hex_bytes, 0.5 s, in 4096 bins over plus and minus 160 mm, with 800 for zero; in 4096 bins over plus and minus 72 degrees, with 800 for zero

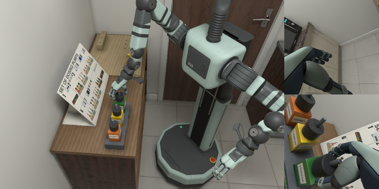R -121 914 852, 0 100 1, -88 0 -48, 55, tips 12 5 104, 20 73 105, 5 74 106, -9 34 55. L 328 875 422, 0 100 -1, 86 1 52, 81, tips 13 10 103, 18 -89 104, 3 -89 105, -11 -90 102. Base. Camera 1067, 0 73 69, 100 0 0

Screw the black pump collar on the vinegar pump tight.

80180380180680024B4E08008008008008008008008008008008008008048007FE800800800000800800800800800800800800800800800800800800800
